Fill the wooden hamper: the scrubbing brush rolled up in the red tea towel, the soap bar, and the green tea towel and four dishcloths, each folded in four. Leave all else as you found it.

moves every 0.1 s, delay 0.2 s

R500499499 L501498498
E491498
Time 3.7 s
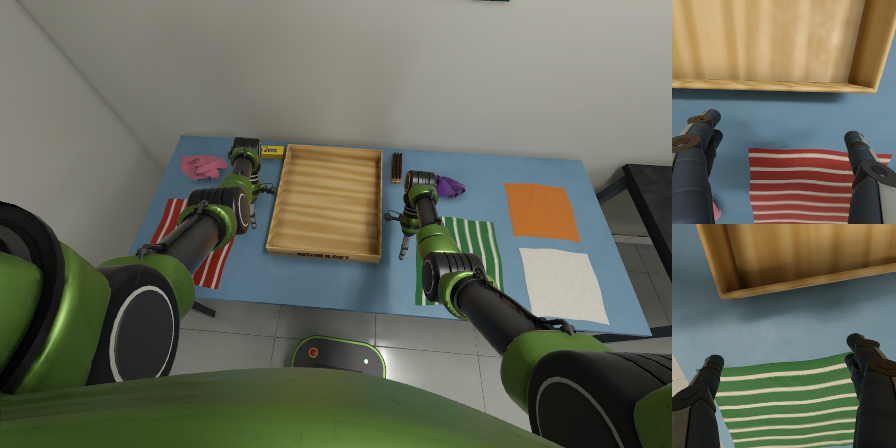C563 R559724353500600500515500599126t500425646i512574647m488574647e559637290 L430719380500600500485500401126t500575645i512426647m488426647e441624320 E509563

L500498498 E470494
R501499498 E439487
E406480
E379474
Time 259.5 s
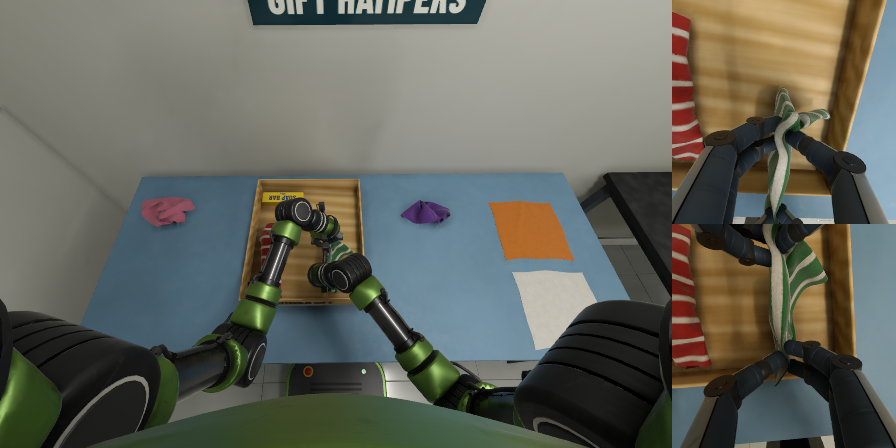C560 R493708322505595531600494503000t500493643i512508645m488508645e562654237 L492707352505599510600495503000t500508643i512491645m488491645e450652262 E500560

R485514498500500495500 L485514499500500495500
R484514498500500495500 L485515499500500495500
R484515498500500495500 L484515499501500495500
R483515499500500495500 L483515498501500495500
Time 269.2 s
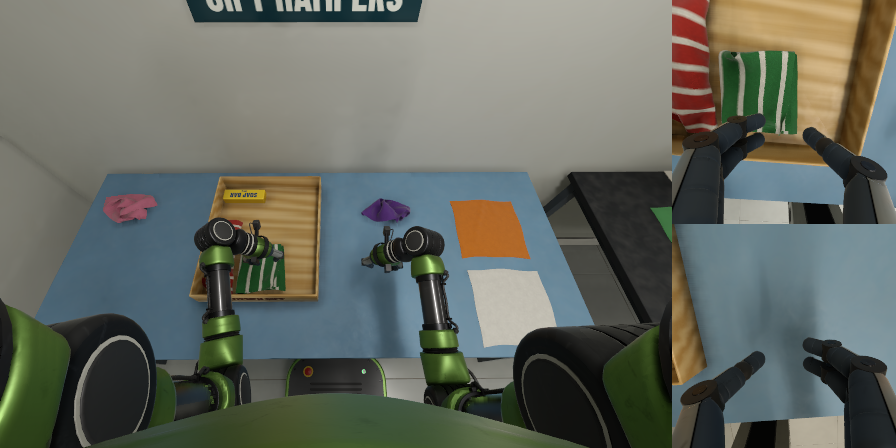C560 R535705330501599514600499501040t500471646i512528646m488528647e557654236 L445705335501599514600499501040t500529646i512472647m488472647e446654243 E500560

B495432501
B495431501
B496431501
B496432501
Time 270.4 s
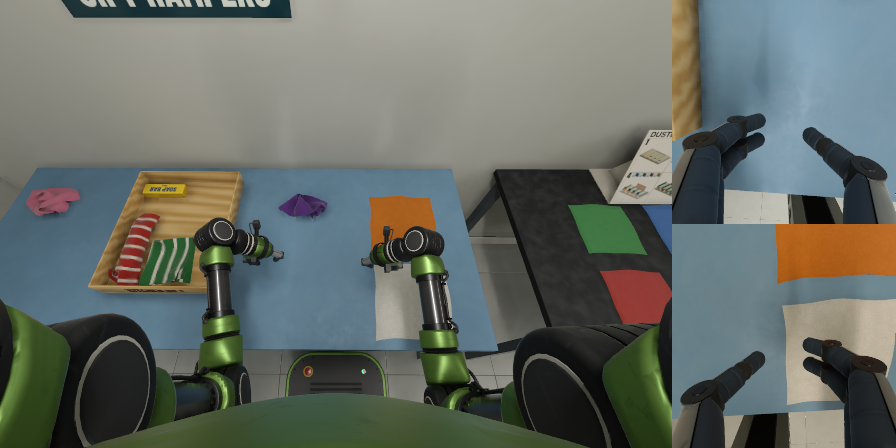C560 R535705330500599514600499501040t500471646i512528646m488528647e555654236 L445705335501599514600499502040t500529646i512472647m488472647e445654243 E500560

B498462501
B498468500
B498473500
B498479500
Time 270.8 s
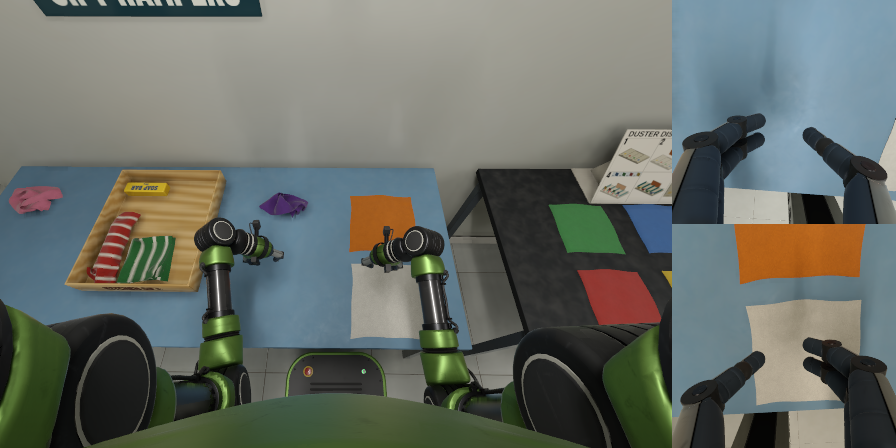C560 R534705330500599514600499501040t500471646i512528646m488528647e555654237 L444705335501599514600499502040t500529646i512472647m488472647e444654243 E500560

B499486500
B500492500
hold
hold
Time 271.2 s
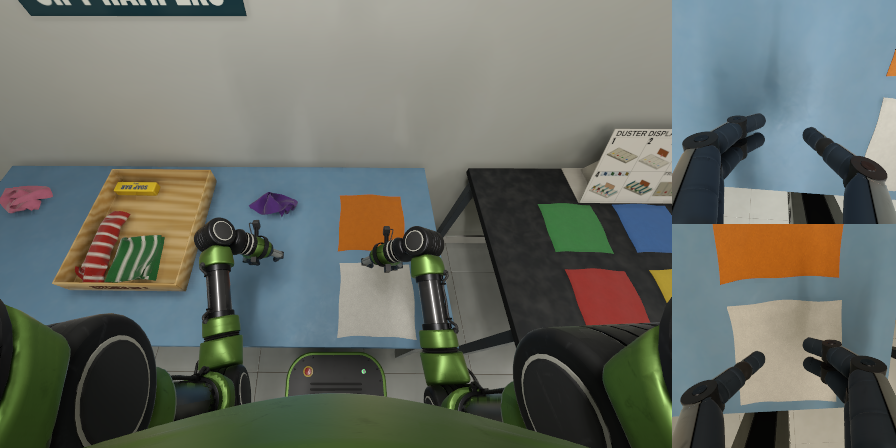C560 R534705330500599514600499501040t500471646i512528646m488528647e555654237 L444705335501599514600499502040t500529646i512472647m488472647e444654243 E500560

hold
hold
hold
hold
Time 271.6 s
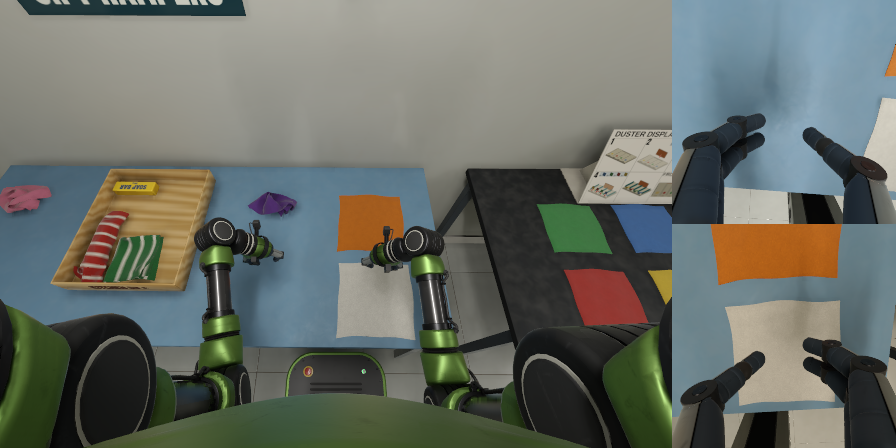C560 R535705330501599514600499501040t500471646i512528646m488528647e556654236 L445705335501599514600499502040t500529646i512472647m488472647e446654243 E500560

hold
hold
hold
R500505503499500500500t500499500i500501500m500501500 L515503488499501500500t500501500i500499500m500499500
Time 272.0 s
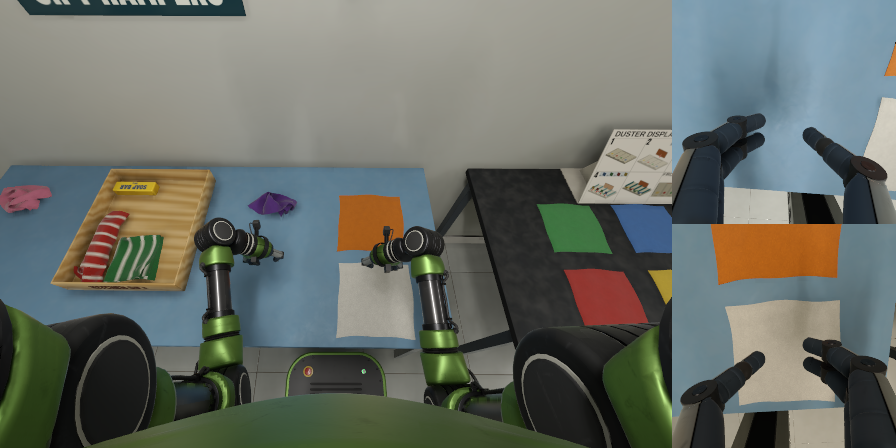C560 R535705330501599514600499501040t500471646i512528646m488528647e556654236 L445705335501599514600499501040t500529646i512472647m488472647e445654243 E500560

R501511507t500498500m500502500 L530506477t500502500i500498500m500498500
R501515510498501500500 L540509470498502500500
R501515510498501500500i500502500m500502500 L541509470499502500500t500502500i500498500
R501515510498501500500t500499500 L541509471498503500500
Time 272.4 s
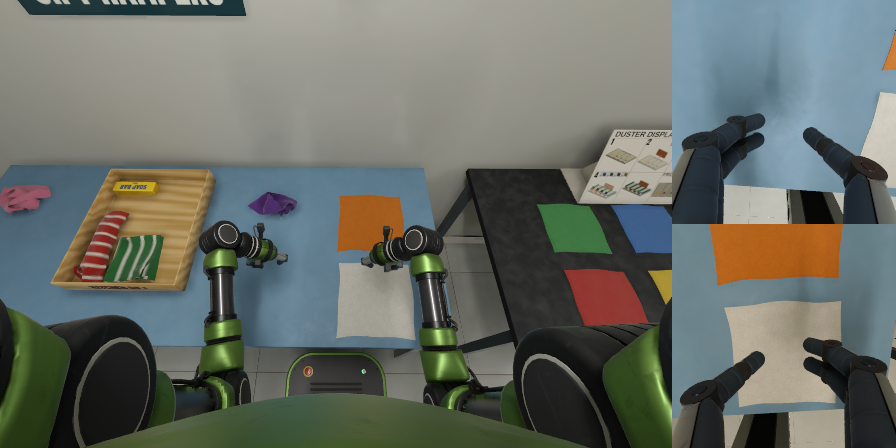C560 R535707331501599513600499501041t500470646i512529646m488528647e556654238 L450706332501599513600499501041t500530646i512471647m488471647e446654239 E500560

R501515510498501500500t500499500 L540509471498503500500m500499500
R500514509498501501500t500499500m500501500 L539509473t500501500i500499500
R500514508497501501500t500498500i500501500m500502500 L538510473498502500500t500501500i500499500m500498500
R500513508 L537509474498502500500t500501500i500499500
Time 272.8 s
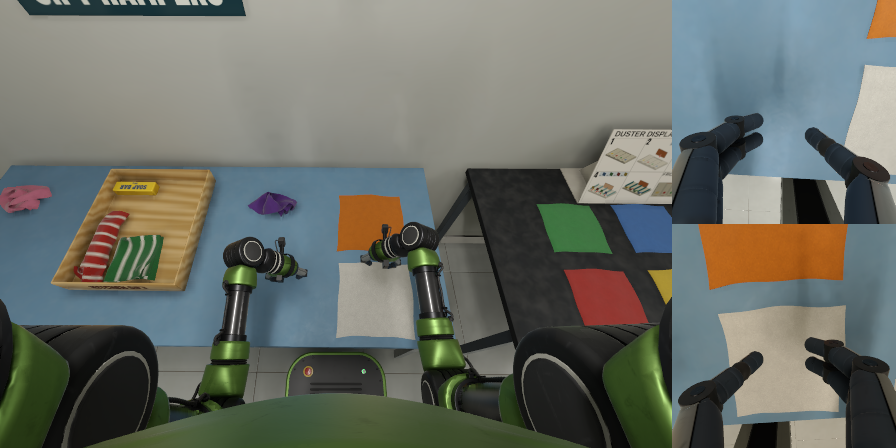C560 R535713336501599511600499500044t500469646i512530646m488530647e555654244 L465710322500599510600500498044t500531646i512470647m488470647e445653230 E500560

R501512507498500500500i500502500 L536509475498503500500t500502500i500498500m500498500
R501511506498500500500 L535509477t500501500
R500511505497501500500t500499500i500502500m500501500 L535510479498502499500t500502500
R500510504 L534509481498502499500t500501500i500499500m500499500
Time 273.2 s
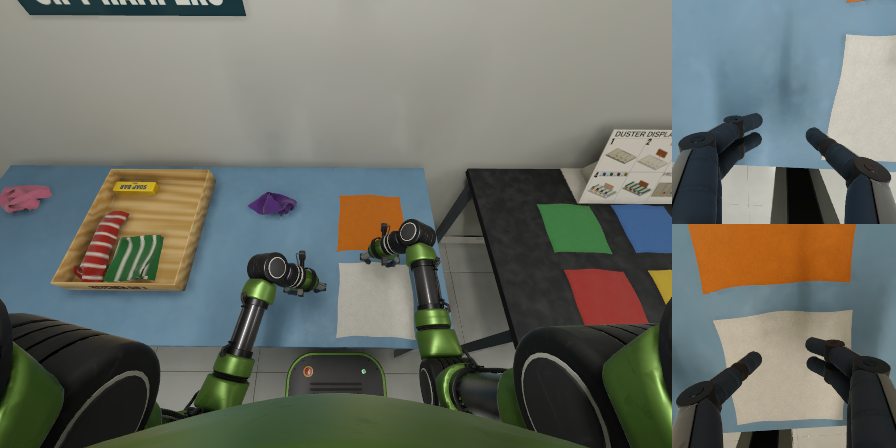C560 R535718339500600507600500499047t500467645i512531646m488532647e555654249 L479713312500600508600501495047t500533646i512469647m488468647e440652225 E500560

R500509503498501500500t500499500m500501500 L533509483498503499500
R500509501 L532509484
R500508501499500500500 L531509484499500500500
R500508501 L531510484499499500500
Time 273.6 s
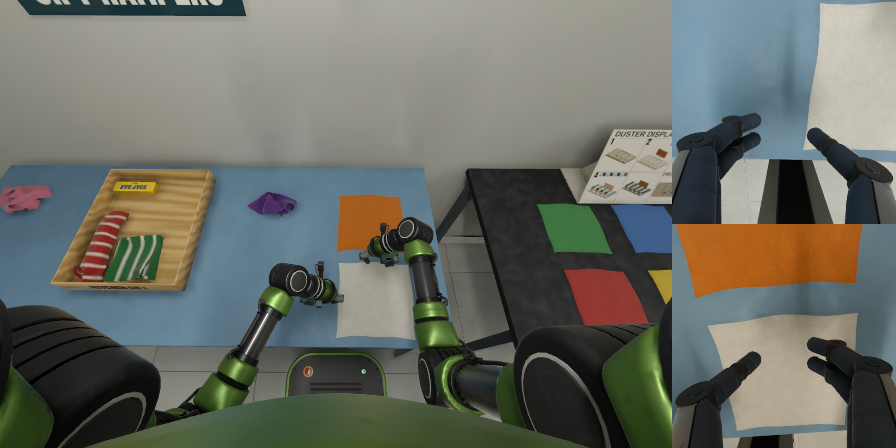C560 R535722341500600504600500498049t500466645i512533646m488532647e555654253 L491717305500600506600501492049t500534645i512467647m488468647e436652226 E500560

R500508501 L530510485499499500500
R500508500499501499500 L530509486499499499500
R499508500 L529509486499499499500
R499507500 L528509486499499500500
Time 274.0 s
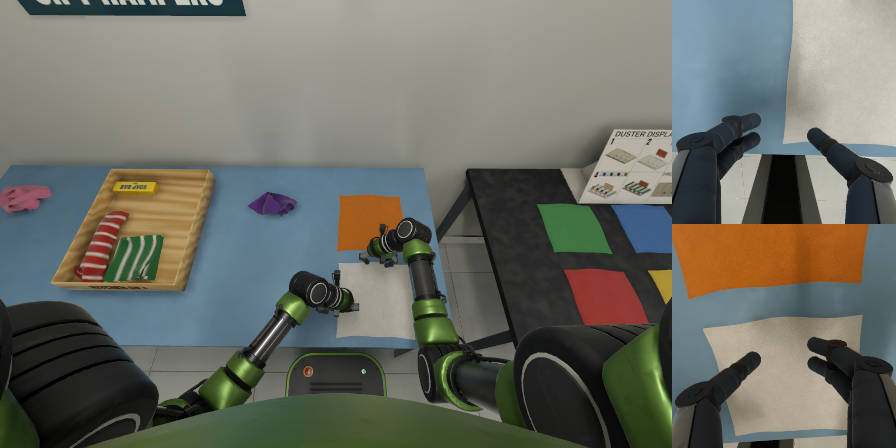C560 R535725341500600503600500498049t500466645i512533646m488533647e555654254 L502721300499600505600501492049t500534645i512467647m488467647e434652230 E500560

R499506501 L528509487499499500500
R499506500 L527509488499499500500
R499506500499500500500 L526510489
R499506500 L526509490499499499500
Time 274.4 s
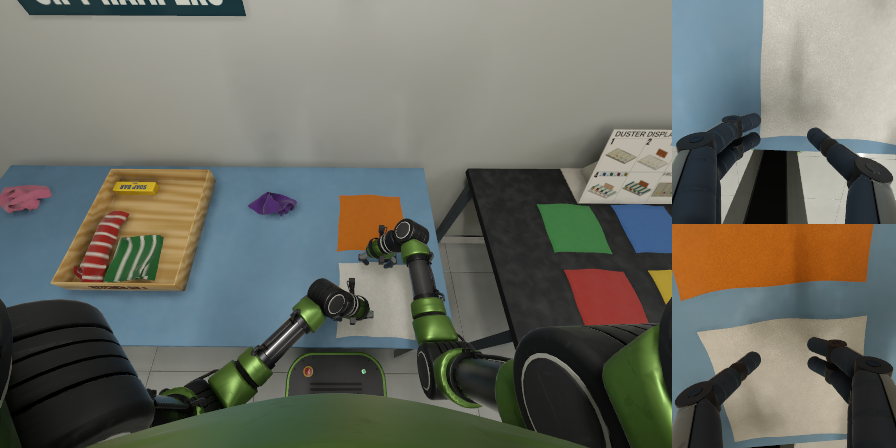C560 R535728342501600502600499497049t500466645i512533646m488533647e555653256 L513724295499600503600502494049t500534645i512467647m488467647e435653235 E500560

R499505500 L525509490499499500500
R499505500500501500500 L524509491499499500500
R499504500 L523509492499499500500
R499504499499501500500 L523509494499499500500
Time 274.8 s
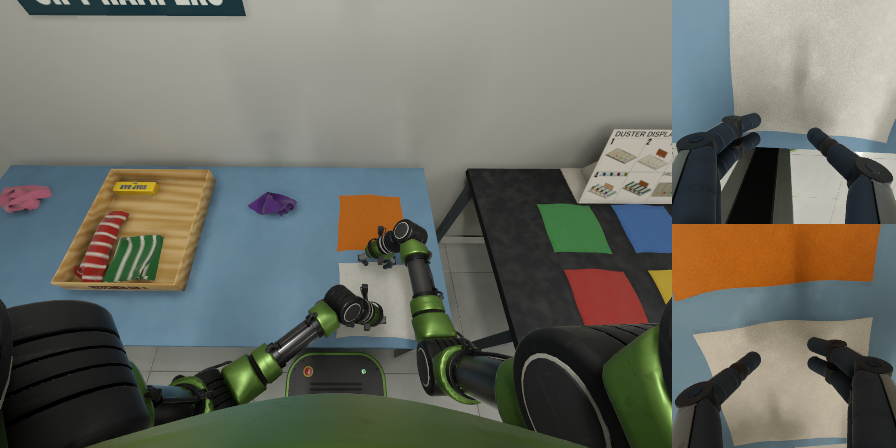C560 R535730342501600501600499497049t500466645i512533646m488533647e555653257 L523728292498600502600502495049t500534645i512467647m488467647e439654240 E500560

R499503499 L521509495499499500500
L514506497
hold
L501500498
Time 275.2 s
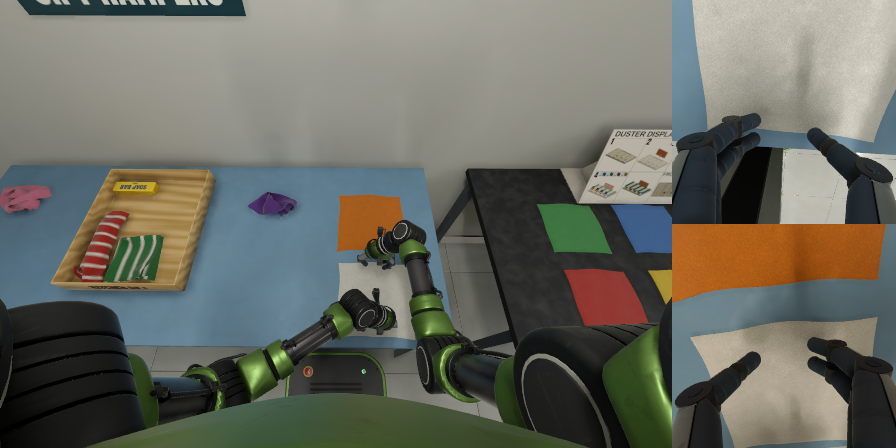C560 R535732342501600500600499496049t500466645i512533646m488533647e555653258 L531731290498600501600502496049t500534645i512467647m488467647e444654244 E500560

R499499499500500499500
hold
hold
hold
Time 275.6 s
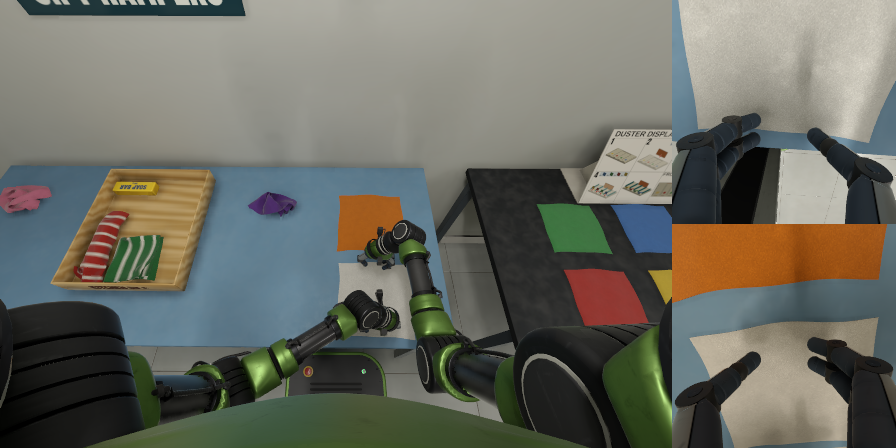C560 R535732342501600500600499496049t500466645i512533646m488533647e555653258 L533732289498600500600502496049t500534645i512467647m488467647e446654245 E500560

hold
L499500500
R499499499
hold
L499499499
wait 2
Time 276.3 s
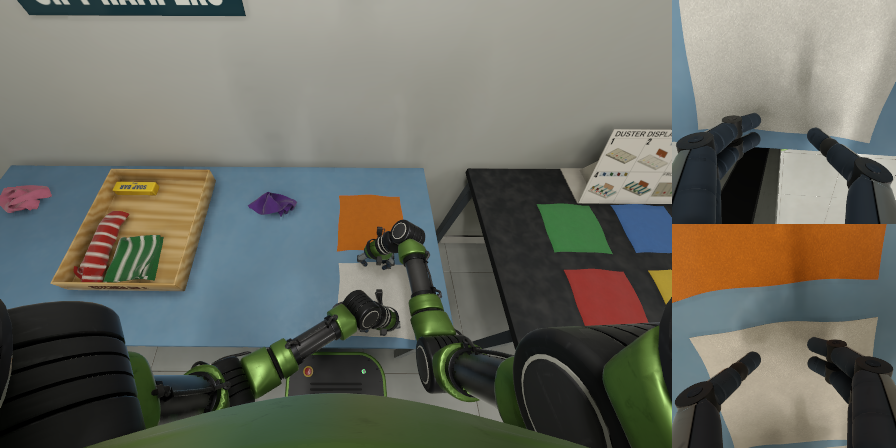C560 R534732342502600500600498496049t500466645i512533646m488533647e555653258 L533732289498600500600502496049t500534645i512467647m488467647e445654245 E500560

hold
R499507499500499500500 L500507499500499499500
R499513499 L501514499
R499516499500499501500 L502517499499498500500
R500515500500499501500 L502515499
R500513499500499500500 L501512499500499500500
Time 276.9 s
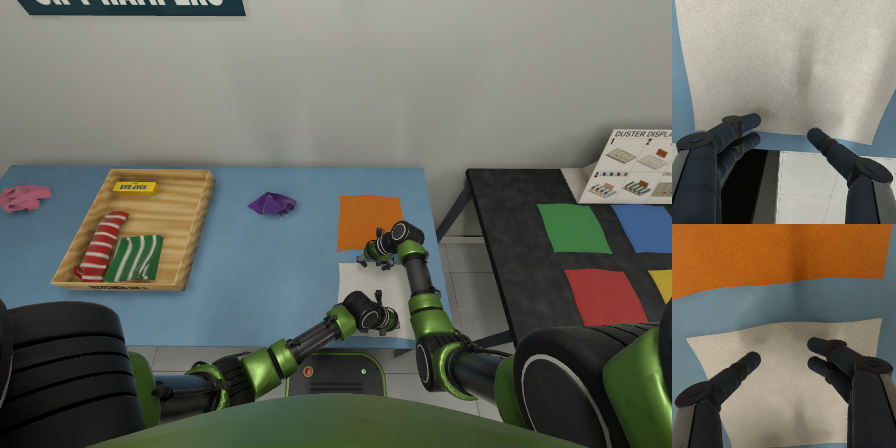C560 R534735342502600500600498497049t500466645i512533646m488533647e555653259 L533734289499600500600501497049t500534645i512467647m488467647e446654245 E500560

R500511499 L500510499
R500508499 L500509499
R500507499 L499508499
R500505500 L499506499
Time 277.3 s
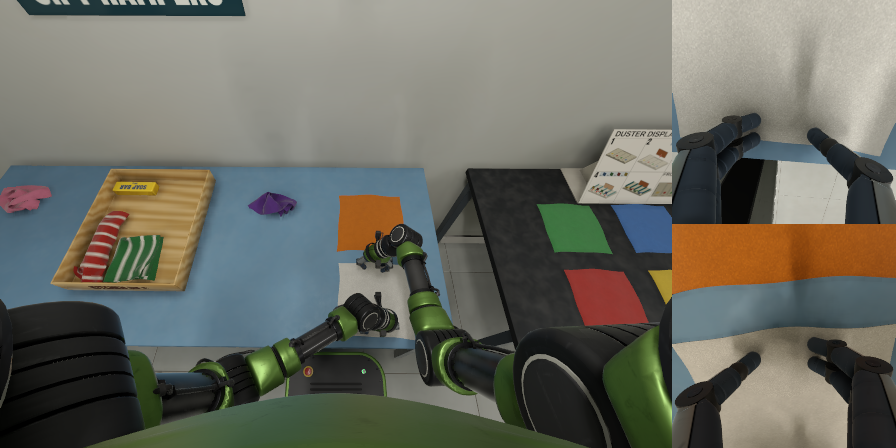C560 R534740342501600500600499498049t500466645i512533646m488533647e554653261 L533740289498600500600502498049t500534645i512467647m488467647e448654246 E500560

R499504499 L499504499
hold
R500503499
Rt500500501 Li500501500
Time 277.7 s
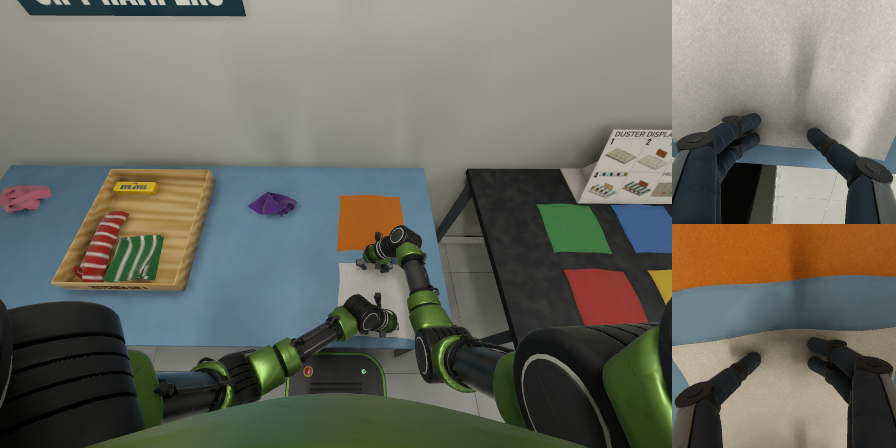C560 R534742342501600500600499498049t500467645i512533646m488533647e555652263 L533741290499600500600501498049t500533645i512467647m488467647e448654247 E500560

Rt500504500i500496500m500496500 Lt500496499i500504499m500504499
Rt500509498i500493499m500493499 Lt500492499i500506499m500507499
Rt500512498i500491499m500491499 Lt500490498i500508499m500508499
Rt500508499 Lt500493499i500505499
Rt500503500 Lt500497500
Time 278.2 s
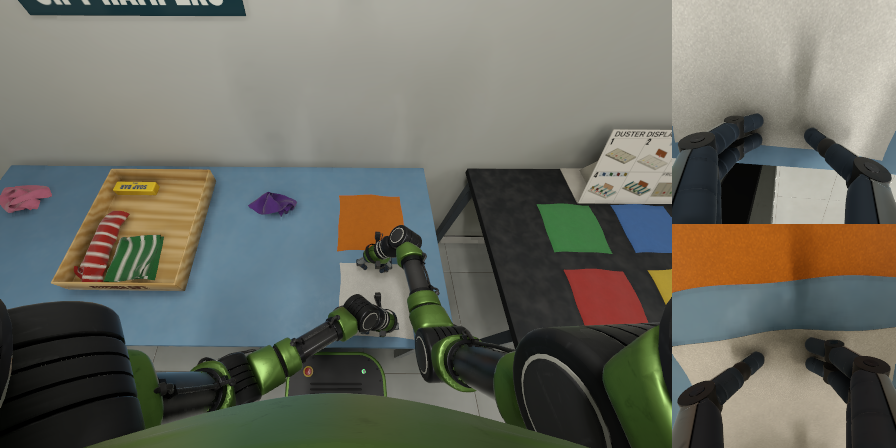C560 R534742343501600500600499498039t500472644i512529646m488529646e555652263 L534742290499600500600501498040t500529644i512471646m488471646e449654247 E500560

Rt500500501 L499502499t500500501i500502501
Rt500499501i500499501 Li500501501m500501501
Rt500497501i500501501m500501501 Lt500502501i500499501m500499501
Rt500493502i500504501m500504501 Lt500505501i500496500m500497501
Rt500491502i500506501m500506501 Lt500507502i500495501m500495501
Rt500491502i500506501m500506501 Lt500507502i500495501
